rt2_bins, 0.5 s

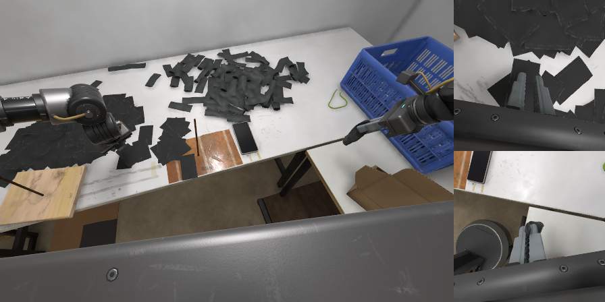R 402 -447 239, 38 25 -89, 56 -83 0, 3. L 550 356 76, 38 29 -88, 65 -76 3, 13. Base. Camera 118 -9 664, 51 -6 -86, -12 -99 0

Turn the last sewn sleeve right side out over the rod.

0 83 64 104 129 127 126 242 128 128 128 128 128 128 225 128 128 128
